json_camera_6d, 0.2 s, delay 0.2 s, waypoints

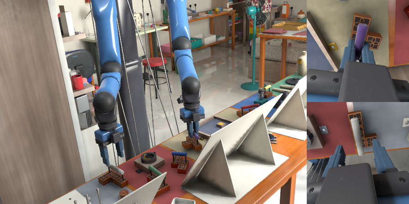R -149 206 1190, 10 92 37, -71 32 -62, 56. L 173 138 1387, 10 92 37, -95 19 -24, 15. Base. Camera 1501, -10 -93 -37
{"right": {"position": [-0.149, 0.206, 1.190], "rotation": [0.694, 0.204, -0.690, -0.713, 0.325, -0.622], "gripper": 0.056}, "left": {"position": [0.173, 0.138, 1.387], "rotation": [0.292, 0.330, -0.898, -0.952, 0.194, -0.238], "gripper": 0.015}, "base": [0.000, 0.000, 0.000]}

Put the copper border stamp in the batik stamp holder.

{"right": {"position": [-0.148, 0.221, 1.197], "rotation": [0.694, 0.204, -0.690, -0.713, 0.325, -0.622], "gripper": 0.056}, "left": {"position": [0.173, 0.058, 1.381], "rotation": [0.565, 0.255, -0.785, -0.819, 0.283, -0.498], "gripper": 0.000}, "base": [0.000, 0.000, -0.001]}
